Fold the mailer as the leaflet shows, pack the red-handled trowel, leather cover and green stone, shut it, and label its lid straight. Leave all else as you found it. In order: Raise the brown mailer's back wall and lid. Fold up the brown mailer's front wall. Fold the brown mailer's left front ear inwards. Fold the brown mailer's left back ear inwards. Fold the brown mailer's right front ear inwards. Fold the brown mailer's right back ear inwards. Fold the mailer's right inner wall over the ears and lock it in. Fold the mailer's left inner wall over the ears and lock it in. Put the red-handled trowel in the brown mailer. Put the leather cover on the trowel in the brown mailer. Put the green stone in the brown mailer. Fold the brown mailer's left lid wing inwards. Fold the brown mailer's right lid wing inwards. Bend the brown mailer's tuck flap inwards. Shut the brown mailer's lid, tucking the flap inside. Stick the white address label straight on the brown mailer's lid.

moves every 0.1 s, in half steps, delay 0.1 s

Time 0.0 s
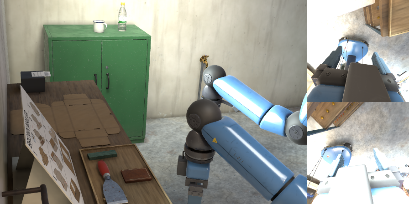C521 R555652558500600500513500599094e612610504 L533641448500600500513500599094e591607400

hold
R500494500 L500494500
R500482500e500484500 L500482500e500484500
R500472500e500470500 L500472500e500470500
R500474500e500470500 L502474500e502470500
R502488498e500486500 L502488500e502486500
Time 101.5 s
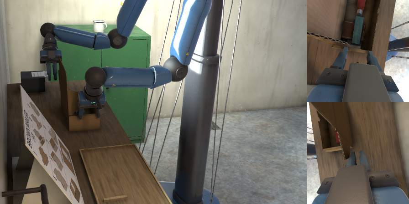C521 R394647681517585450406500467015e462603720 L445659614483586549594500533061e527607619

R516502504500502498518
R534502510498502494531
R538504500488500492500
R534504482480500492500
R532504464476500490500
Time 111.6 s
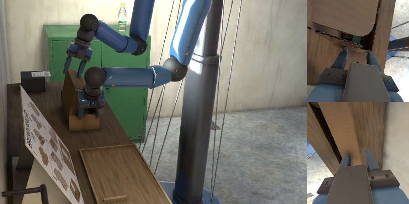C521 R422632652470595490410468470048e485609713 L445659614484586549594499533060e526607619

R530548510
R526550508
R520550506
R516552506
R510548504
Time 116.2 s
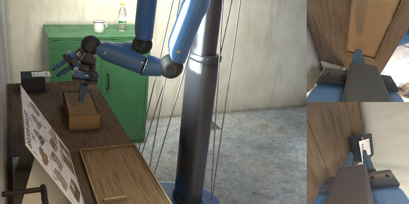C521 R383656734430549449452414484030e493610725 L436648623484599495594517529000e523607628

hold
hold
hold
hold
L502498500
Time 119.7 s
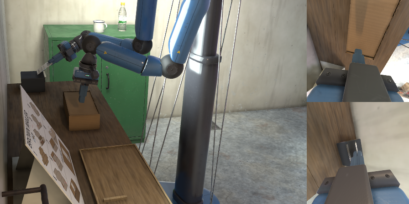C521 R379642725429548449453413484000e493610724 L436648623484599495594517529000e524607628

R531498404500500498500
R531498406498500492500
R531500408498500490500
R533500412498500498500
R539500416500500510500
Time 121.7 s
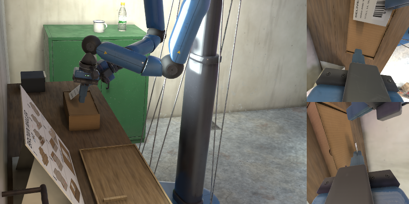C521 R434642654428548450452414485000e509603755 L436648623484599495594517529000e524607628

R500498500
hold
R500504500 L498500506
R502524500 L488504536502500496500
R506542502500502500500 L478506570502500492500
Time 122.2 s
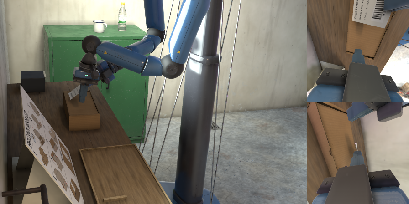C521 R434643653428548450452413485000e509603755 L436648625484599495594516529000e524607628

R508546504 L473508584502500488500
R508542504 L473508586504500488500
R508536502 L475508584506500490500
R508528502 L477510578504500490500
R506516502 L486524548
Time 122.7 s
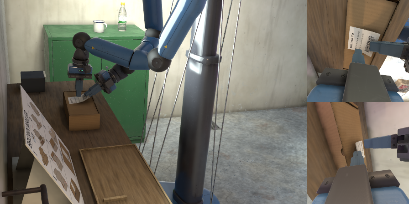C521 R436654654428548450452413486000e507603754 L428651647495600498595506530000e511603634

L496538514502500498500
L502538500
R502498500500500500514 L500528498
L500516498
R502494500
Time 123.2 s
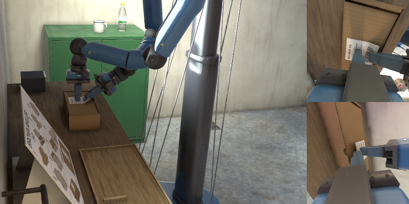C521 R436656654428548451452413485000e507603754 L427658652497600499595503530000e507601636

R502490500
R506494504
R518494512
R528492526
R514492552
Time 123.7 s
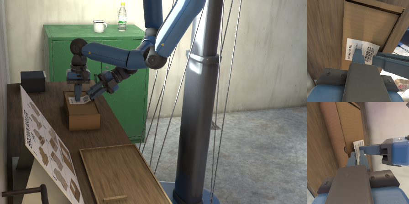C521 R439654656428548450452413485014e507603757 L427658652497600499595503530000e507601636

R490494572
R478500568
R474504554
R472508546 L500510498500500500540
R480514530 L500510498500500500540
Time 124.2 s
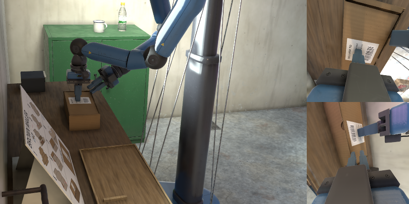C521 R436654673428548450452413485014e521597762 L427658652497600499595504530000e507601636

R490522512 L500510498500500500540
R496518502 L500510498500500500540
L502510498500500500540
L502508500500500498540
L506508500500500498540
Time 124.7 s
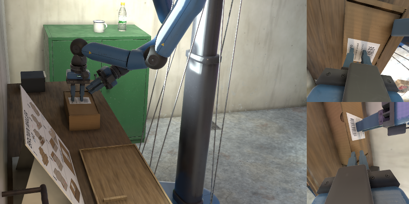C521 R435656676428547450453413486013e528596758 L427658651495600499595505530033e507601636

L506508502502500498535
hold
hold
hold
hold
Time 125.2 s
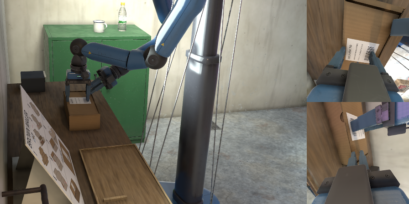C521 R435656676428547450453413486013e528596758 L427659652496600499595504530075e507601636

R498496502 L502492500
R498482506502502496540 L502478498500498500510
R492480514504504492540 L502470496498498504500
R488480520506504490540 L506474494496500508500
R486482520506502488540 L510478494496500510500
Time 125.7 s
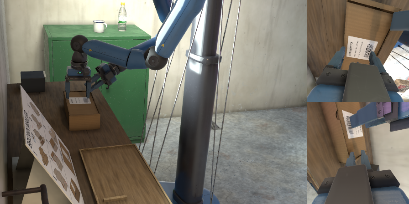C521 R433653678429551452449415485028e530595758 L427654651495600498595506530075e508602636

R484484518506504486535 L510478492498500510500
R482482520508504484500 L508476490498500510500
R472478536512506476500 L512466488494500514500
R460466548514508468500 L516454486492500520500
R456460552514510466500 L520448484492500522500
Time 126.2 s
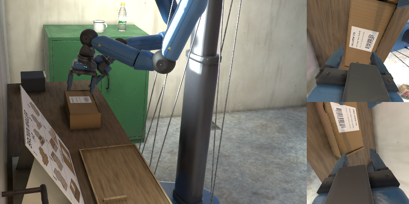C521 R427647686438568461433428481070e536597745 L431646648482598494594519530085e516605635

R460462550514510468500 L518450484494500522500
R476478532510506480500 L512470490
R490494510504502492500 L504492498498500504500
R496500502
hold
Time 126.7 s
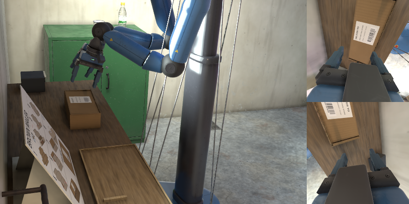C521 R420640694450581469420443480070e527603731 L434637646470595491590532529085e525607633

L500500500
hold
L500500498
hold
hold
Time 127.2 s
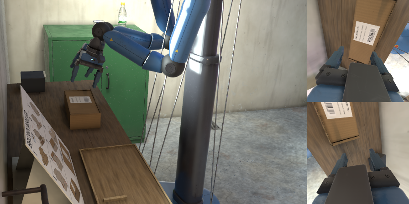C521 R420640694450581469420443480070e526604731 L434637646470595491590531529085e525607633

hold
hold
hold
hold
hold
